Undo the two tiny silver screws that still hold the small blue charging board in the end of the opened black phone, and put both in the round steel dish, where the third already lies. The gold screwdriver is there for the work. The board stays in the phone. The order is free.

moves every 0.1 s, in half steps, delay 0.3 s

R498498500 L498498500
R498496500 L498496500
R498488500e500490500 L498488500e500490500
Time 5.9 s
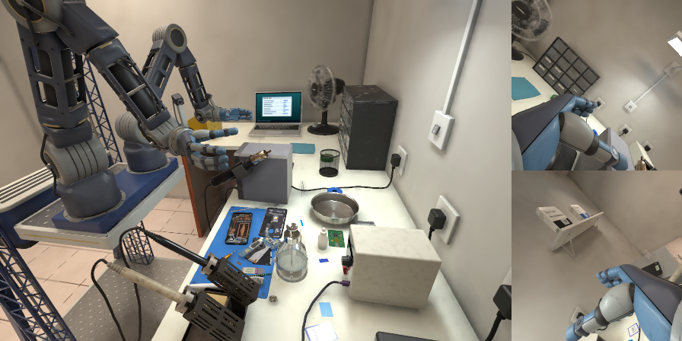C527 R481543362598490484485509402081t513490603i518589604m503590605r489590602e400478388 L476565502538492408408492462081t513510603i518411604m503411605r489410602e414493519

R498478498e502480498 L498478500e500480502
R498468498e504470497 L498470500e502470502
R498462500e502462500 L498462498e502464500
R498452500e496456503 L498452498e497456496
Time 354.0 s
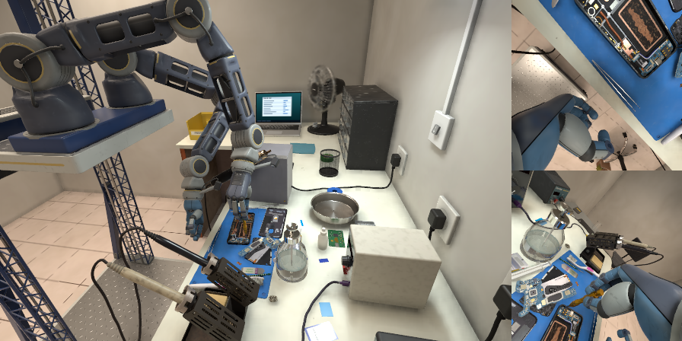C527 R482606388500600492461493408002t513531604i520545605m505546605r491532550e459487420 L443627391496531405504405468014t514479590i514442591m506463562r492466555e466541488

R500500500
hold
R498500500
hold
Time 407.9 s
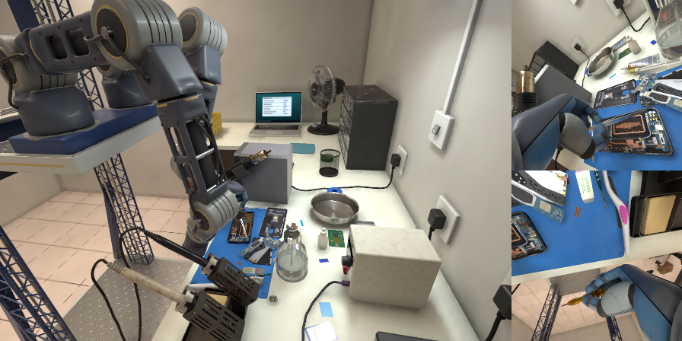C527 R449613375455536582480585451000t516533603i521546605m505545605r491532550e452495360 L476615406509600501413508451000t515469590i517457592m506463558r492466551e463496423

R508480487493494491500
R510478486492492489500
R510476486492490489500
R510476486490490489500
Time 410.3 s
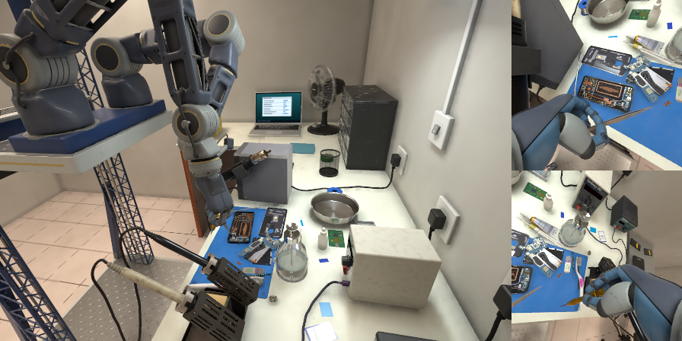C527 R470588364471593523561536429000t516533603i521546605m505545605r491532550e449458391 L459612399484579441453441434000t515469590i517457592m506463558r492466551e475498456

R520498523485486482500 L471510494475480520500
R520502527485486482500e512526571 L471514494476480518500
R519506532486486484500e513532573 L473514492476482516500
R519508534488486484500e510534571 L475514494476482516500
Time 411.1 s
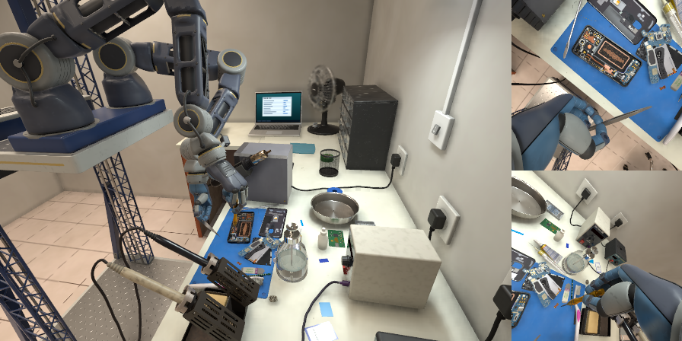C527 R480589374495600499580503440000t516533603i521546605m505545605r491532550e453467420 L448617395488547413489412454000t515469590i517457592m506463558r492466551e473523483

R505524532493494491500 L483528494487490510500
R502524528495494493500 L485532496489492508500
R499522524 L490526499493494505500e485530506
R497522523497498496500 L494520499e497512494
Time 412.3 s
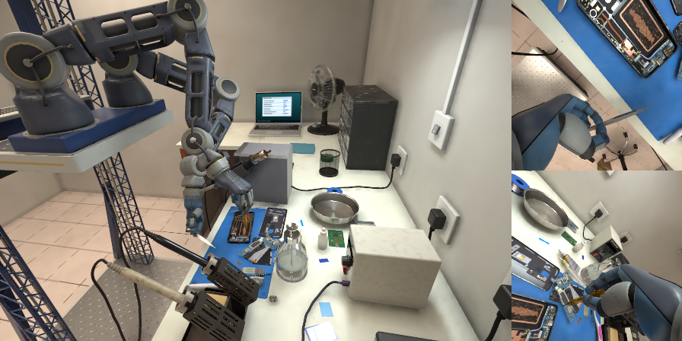C527 R483602389507599490585489448000t516533603i521546605m505545605r491532550e453485439 L443627393496532405504405468000t515469590i517457592m506463558r492466551e464542492

Re494510515
Re487522534
Re481532547
R498498500e477534552
Re477538548
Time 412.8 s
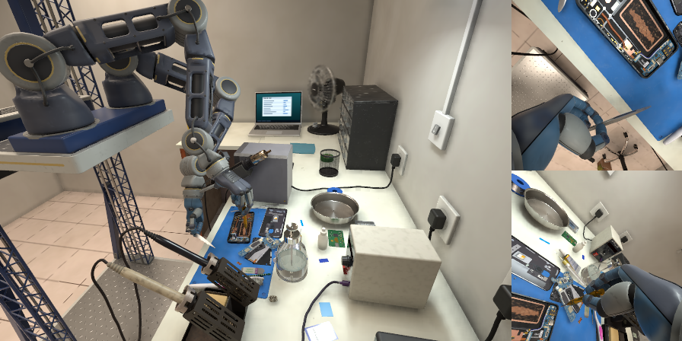C527 R482603389507599490585489448000t516533603i521546605m505545605r491532550e451488443 L443627393496532405504405468000t515469590i517457592m506463558r492466551e464542492

R500500500500504500500e478536542
R500504500498516500500
R500508500498532500500
R498510500498552500500
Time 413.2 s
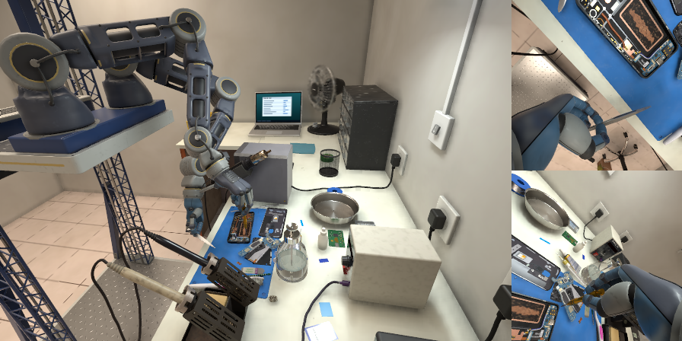C527 R483603389506599490584489447000t516533603i521546605m505545605r491532550e448493451 L443627393496532405504405468000t515469590i517457592m506463558r492466551e464542492

R500510500498564500500
R500510502498564500500
R500508502498558500500
R498504502500546500500
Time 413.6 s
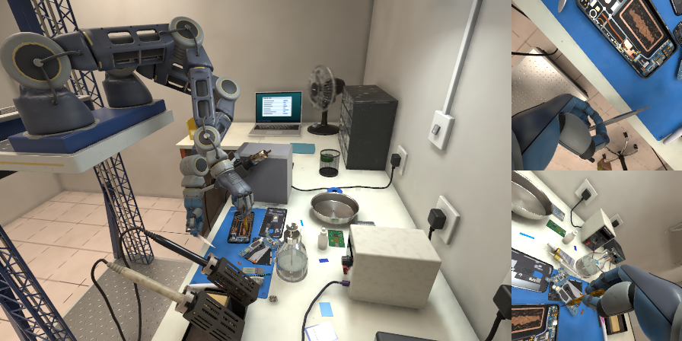C527 R483605389502599487560489421000t516533603i521546605m505545605r491532550e442499460 L443627393496532405504405468000t515469590i517457592m506463558r492466551e464542492

R498500502500530500500
R498500500500514500500
R498500498
hold
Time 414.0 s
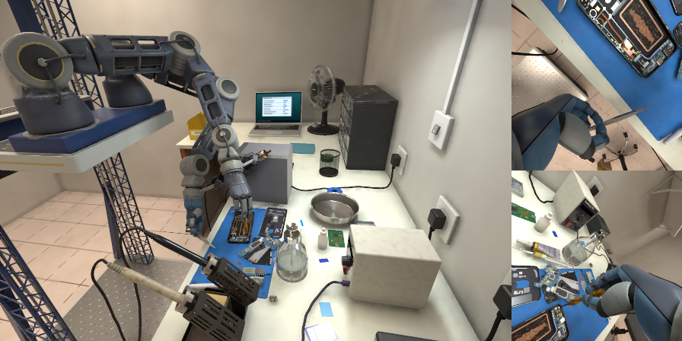C527 R483606389498599487532489406000t516533603i521546605m505545605r491532550e438505465 L443627393496532405504405468000t515469590i517457592m506463558r492466551e464542492

hold
R498500500
hold
hold
R498500498
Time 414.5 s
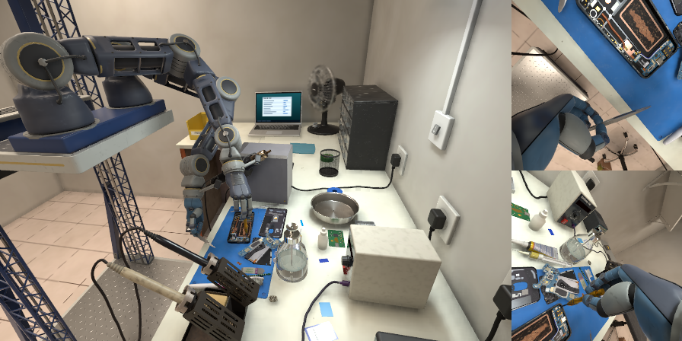C527 R483607389497599487529489405000t516533603i521546605m505545605r491532550e437507465 L443627393496532405504405468000t515469590i517457592m506463558r492466551e464542492

hold
R498500500
R498500500
R498500500
hold
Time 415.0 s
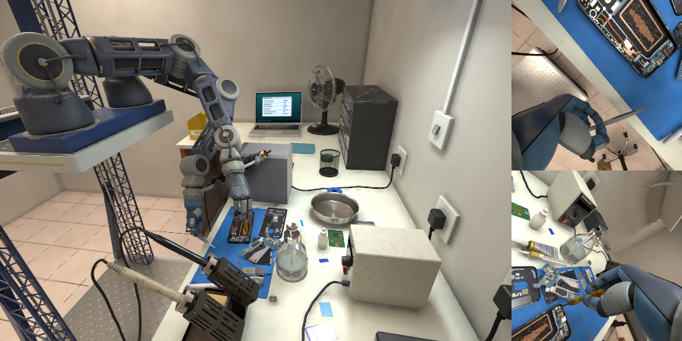C527 R483607389497599487529489405000t516533603i521546605m505545605r491532550e438508465 L443627393496532405504405468000t515469590i517457592m506463558r492466551e464542492

hold
R498500500
hold
R498500500
R498500498
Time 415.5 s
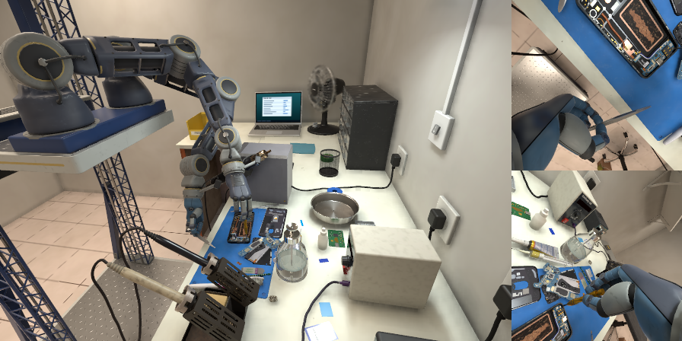C527 R483608389497599487529489405000t516533603i521546605m505545605r491532550e437508465 L443627393496532405504405468000t515469590i517457592m506463558r492466551e464542492

R498500498
R498502500e502500498
Re502500498
hold
hold
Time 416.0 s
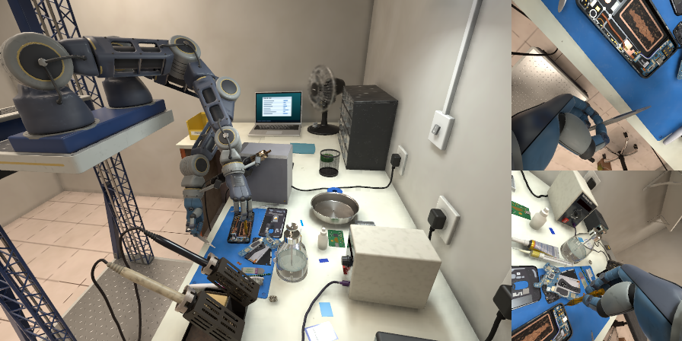C527 R483608389497599487529489405000t516533603i521546605m505545605r491532550e438508465 L443627393496532405504405468000t515469590i517457592m506463558r492466551e464542492

hold
R498500498500496500500
R498502500500488500500
R496502501500478500500
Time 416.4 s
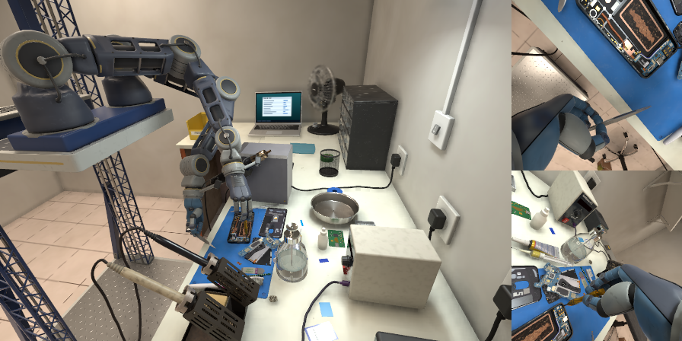C527 R483608389497599487529489405000t516533603i521546605m505545605r491532550e438508465 L443627393496532405504405468000t515469590i517457592m506463558r492466551e464542492

R496502501500468500500
R498502498500454500500
R498502498500440500500e524480472 Le502500500
R496502499500420500500
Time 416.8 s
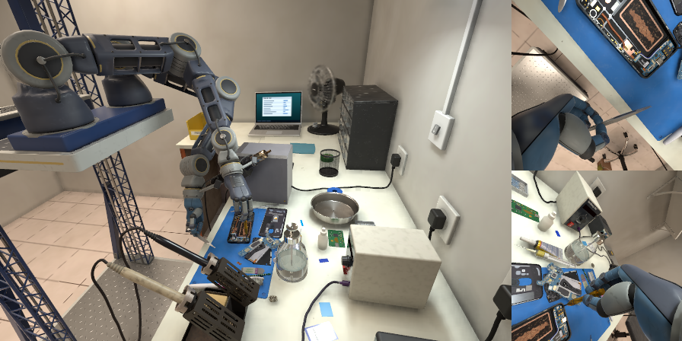C527 R483608389499599487540488409000t516533603i521546605m505545605r491532550e438506464 L443627393496532405504405468000t515469590i517457592m506463558r492466551e464542492

R496502501500402500500
R496502501500396500500e535532450
R494502501502396500500e530552455
R492502499502396502500
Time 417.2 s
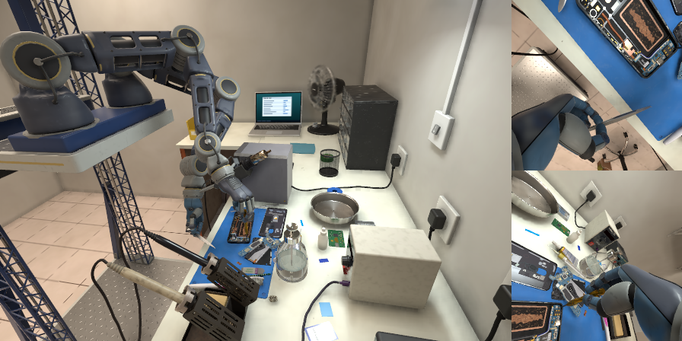C527 R483608389506599487584488448000t516533603i521546605m505545605r491532550e445503456 L443627393496532405504405468000t515469590i517457592m506463558r492466551e464542492

R492502497502394500500e528572439
R493502497502394500500e520580441
R496502499500394500500
R496502499500394500500e522544428
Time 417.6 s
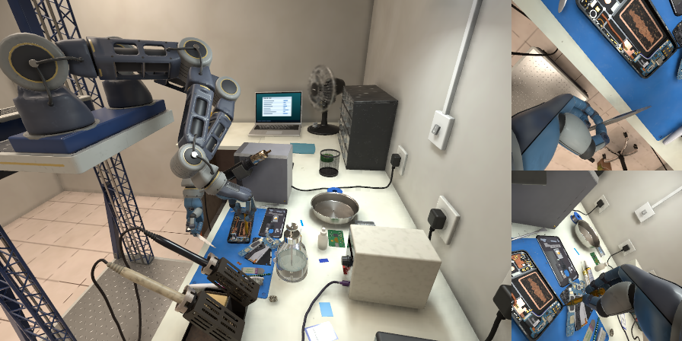C527 R483608389513599495597488522000t517533603i521546605m505545605r491532550e451515446 L443627393496532405504405468000t515469590i517457592m506463558r492466551e464542492

R495502497502396502500e534502412
R497502496502396502500e537474404
R499500496500394500500e530464413
R499500496500394500500e519480433
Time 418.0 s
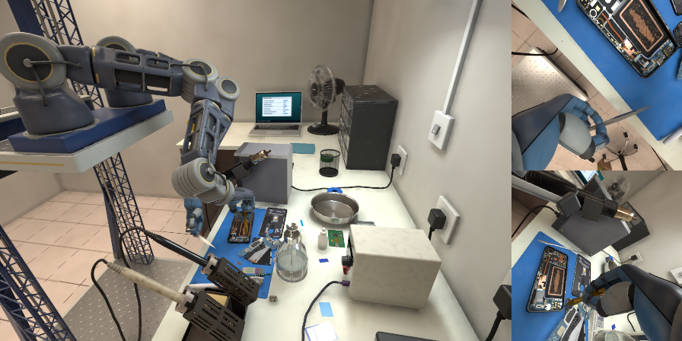C527 R483608389512599506554489583000t518534603i521547605m505543604r491532550e456523431 L443627393495532405504405468000t515469590i517457592m506463558r492466551e464542492

R501500496500394500500e510500454
R502500498500396500500e504504471
R502500500500396500500e502512484 L498498500
R502500500500394500500e499514496
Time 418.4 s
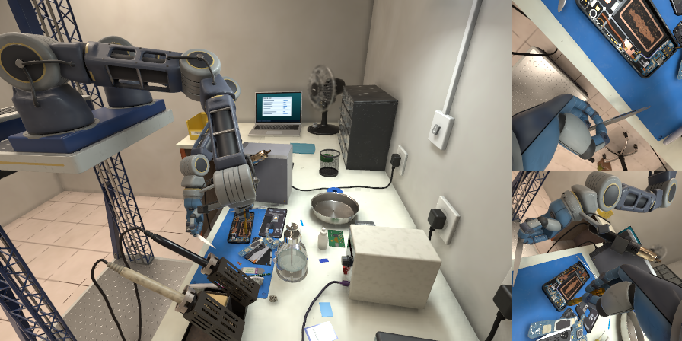C527 R483608389504599513480488597000t518534603i521547605m505543604r491532550e460518417 L443627393496532405504405468000t515469590i517457592m506463558r492466551e464542492

R500500500500394498500
R500502502500396498500
R501502504500398500500
R500500502500408500500
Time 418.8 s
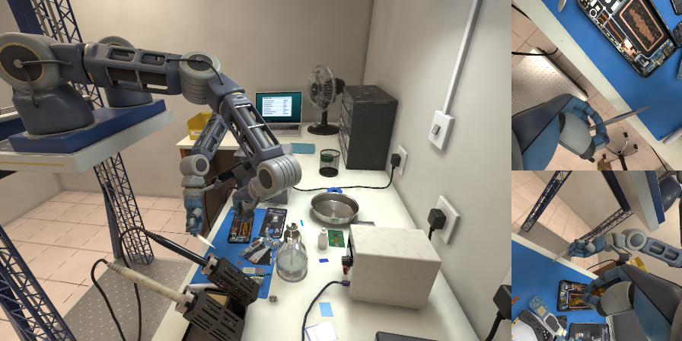C527 R483608388495599512417489555000t518534603i521547605m505543604r491532550e460520417 L443627393496532405504405468000t515469590i517457592m506463558r492466551e464542492

R500500502500422500500
R498500502500440500500
R498500502498456500500
R498500500498476500500
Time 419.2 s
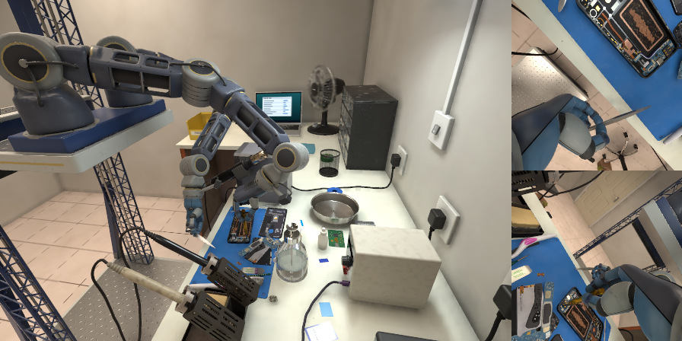C527 R483608388488599506401489492000t518534603i521547605m505543604r491532550e456524429 L442627393496532405504405468000t515469590i517457592m506463558r492466551e464542492

R498500500
hold
hold
hold
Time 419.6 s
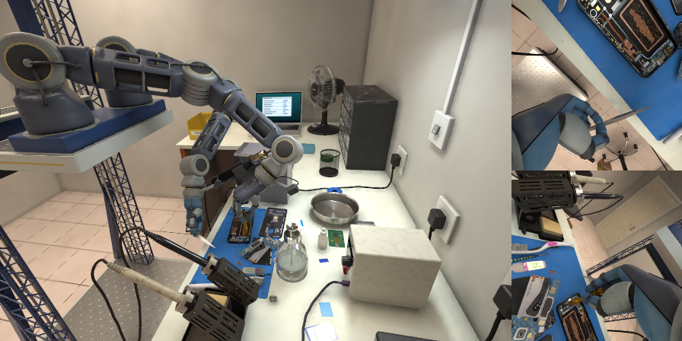C527 R483608389487599503405488472000t518534603i521547605m505543604r491532550e454524435 L443627393496532405504405468000t515469590i517457592m506463558r492466551e464542492

Re507488491
Re512474484
Re513468480
Re511470480
R498498500500496500500
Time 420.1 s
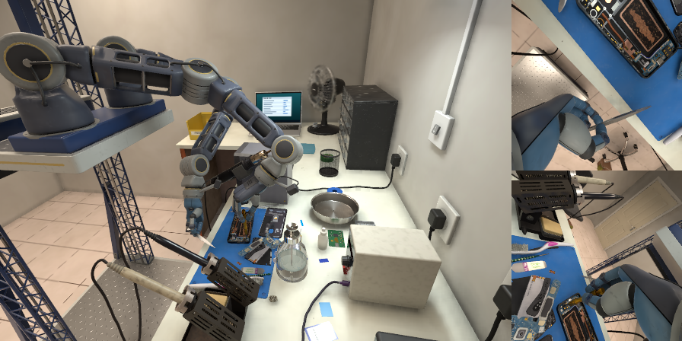C527 R483608389487599503405488472000t518534603i521547605m505543604r491532550e455521433 L442627393496532405504405468000t515469590i517457592m506463558r492466551e464542492

R498496502500492500500
R498496500500492500500
R498494500500492500500
R498492500500494500500
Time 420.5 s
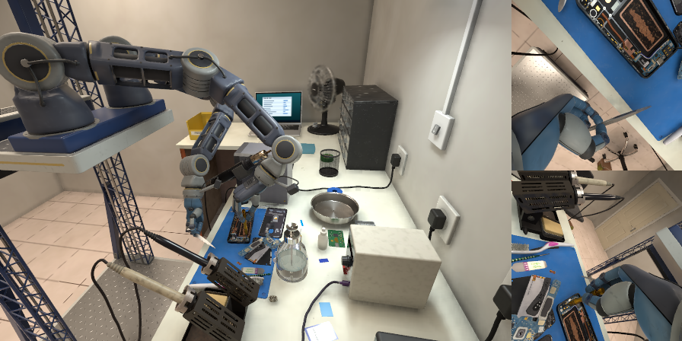C527 R483608389487599503405488470000t518534603i521547605m505543604r491532550e457517431 L443627393496532405504405468000t515469590i517457592m506463558r492466551e464542492

R498490500500500500500
R498492498500516500500
R498496498500534500500
R498498498500554500500
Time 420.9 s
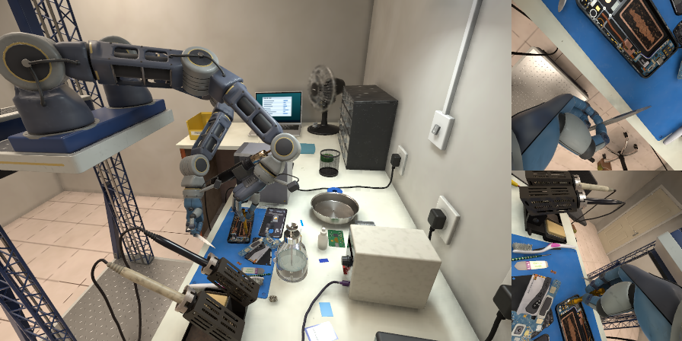C527 R483607389487599502407488465000t517534603i521547605m505544605r491532550e456517433 L442627393496532405504405468000t515469590i517457592m506463558r492466551e464542492

R498498498500574500500
R498498498500590500500e519482419
R495498497500598500500
R495498497500602500500
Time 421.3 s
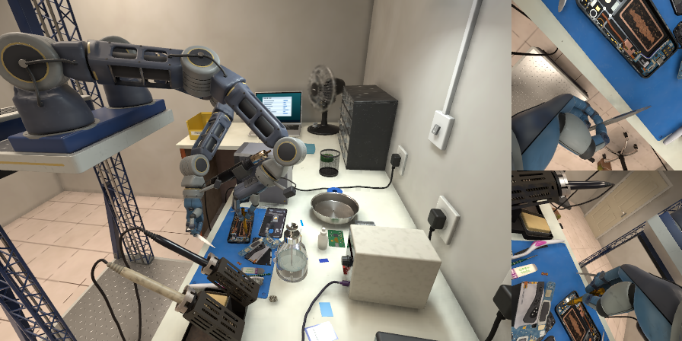C527 R483607389488599506401488496000t517534603i521547605m505544605r491532550e458516427 L443627393496532405504405468000t515469590i517457592m506463558r492466551e464542492

R496498499500604500500
R496498499502604500500
R496498501502602500500
R496498501500602500500e501456476
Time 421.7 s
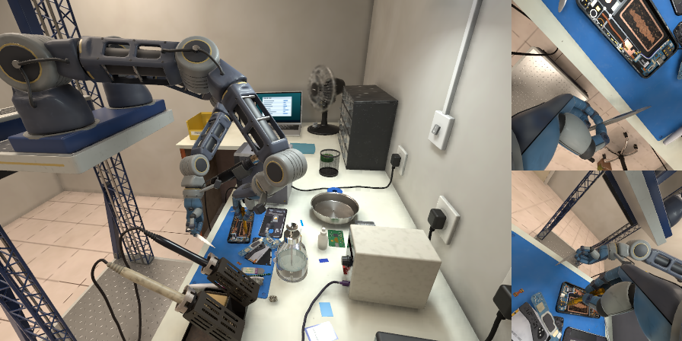C527 R483607388495599512424488564000t517534603i521547605m505544605r491532550e462512411 L443627393496532405504405468000t515469590i517457592m506463558r492466551e464542492

R494496501500602500500
R494496501500602500500e498456486
R496498501500604500500
R496498503500604500500e496462501
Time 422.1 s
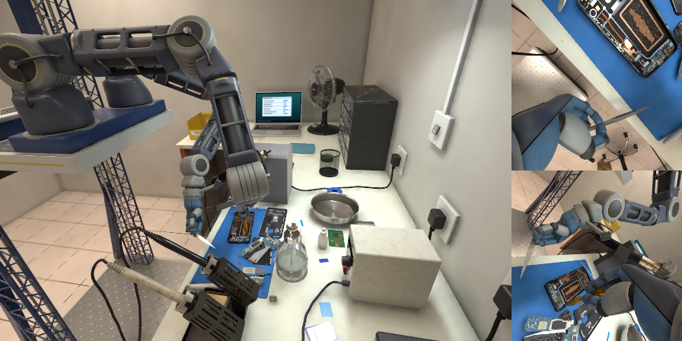C527 R483607388506599512501488599000t517534603i521547605m505544605r491532550e463500403 L442627393495532405504405468000t515469590i517457592m506463558r492466551e464542492

R496498503500602500500
R498498502500602498500e497472519
R498498502500602498500
R498498502500600500500e495482549
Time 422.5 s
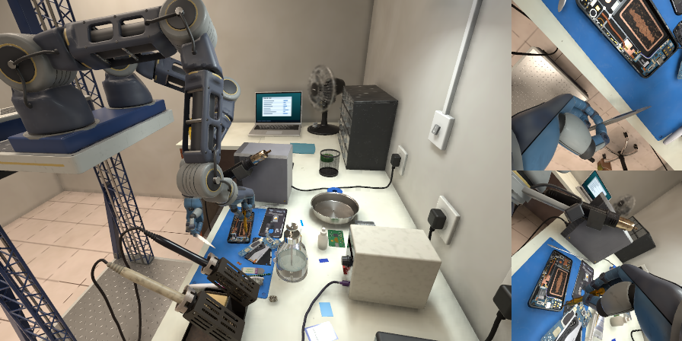C527 R482607389512599505571488570000t517534603i521547605m505544605r491532550e462491402 L442627393496532405504405468000t515469590i517457592m506463558r492466551e464542492

R500498502500600500500
R500496502498598498500
R502496502498596498500
R502498502498588500500
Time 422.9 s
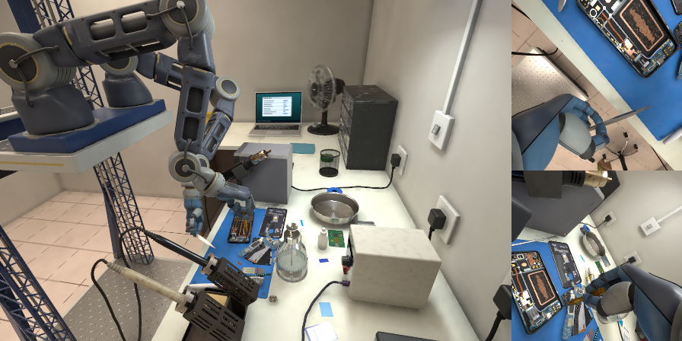C527 R482607389512599495599488502000t517534603i521547605m505544605r491532550e461487411 L442627393495532405504405468000t515469590i517457592m506463558r492466551e464542492

R502498502498578500500
R502496502498572498500
R504496501498566498500
R507498503500558498500
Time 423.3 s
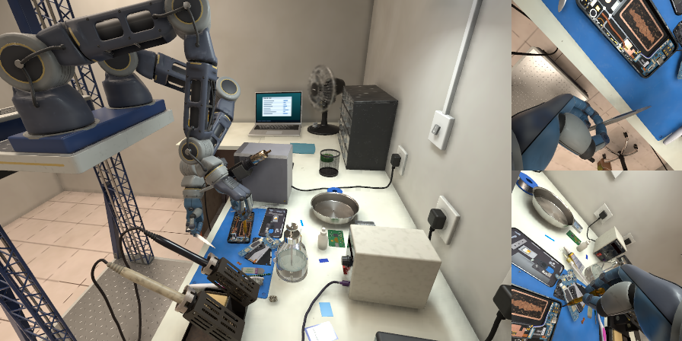C527 R482607389507599489583488446000t517534603i521547605m505544605r491532550e458485422 L442627393496532405504405468000t515469590i517457592m506463558r492466551e464542492

R507498503500552498500e493506521
R504498501500546500500
R500498500500538500500
R498498500500524500500
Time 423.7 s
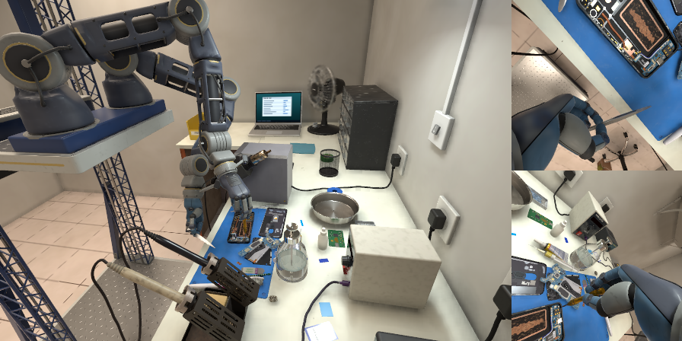C527 R482607389501599487545487412000t517534603i521547605m505544605r491532550e454486436 L442627393496532405504405468000t515469590i517457592m506463558r492466551e464542492

hold
R498500500
hold
hold
